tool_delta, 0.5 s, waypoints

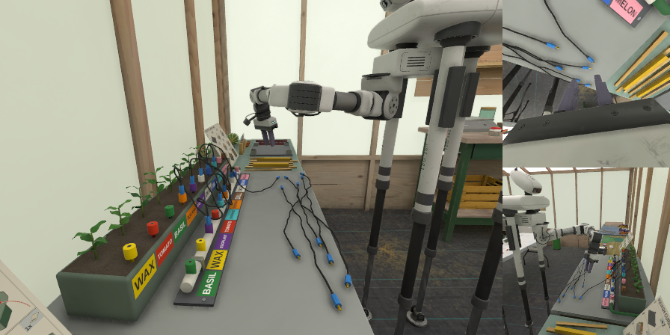R 81 218 1138, 22 96 15, -60 1 80, 30. Base. Camera 413, -1 28 96, 100 2 0

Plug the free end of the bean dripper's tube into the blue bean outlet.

R476507594483467464500
